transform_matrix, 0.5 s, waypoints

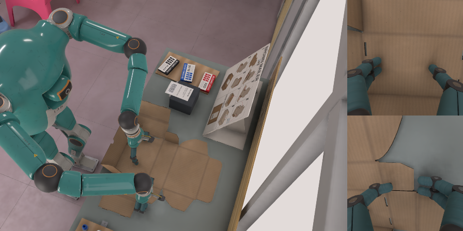R 621 -217 10, 0 14 -99, 2 -99 -14, 46, tips 0 -32 129, 12 31 130, -12 31 131. L 521 -37 20, 21 2 -98, 2 -100 -2, 101, tips 0 60 145, 12 -58 147, -12 -59 146. Base. Camera 813 -632 1358, -14 52 -84, 93 36 6
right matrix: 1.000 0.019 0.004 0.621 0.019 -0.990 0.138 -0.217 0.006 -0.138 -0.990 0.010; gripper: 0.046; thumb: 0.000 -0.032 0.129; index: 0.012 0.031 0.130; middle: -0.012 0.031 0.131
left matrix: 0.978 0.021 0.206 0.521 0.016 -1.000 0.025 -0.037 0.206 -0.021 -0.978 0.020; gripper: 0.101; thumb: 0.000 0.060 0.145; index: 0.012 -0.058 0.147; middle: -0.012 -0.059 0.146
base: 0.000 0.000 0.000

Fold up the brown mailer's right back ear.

right matrix: 1.000 0.019 0.001 0.623 0.018 -0.990 0.138 -0.213 0.004 -0.138 -0.990 -0.001; thumb: 0.000 -0.032 0.130; middle: -0.012 0.031 0.130
left matrix: 0.979 0.020 0.204 0.521 0.019 -1.000 0.008 -0.036 0.204 -0.004 -0.979 0.003; gripper: 0.086; thumb: 0.000 0.055 0.146; middle: -0.012 -0.040 0.149
base: 0.000 0.000 0.001
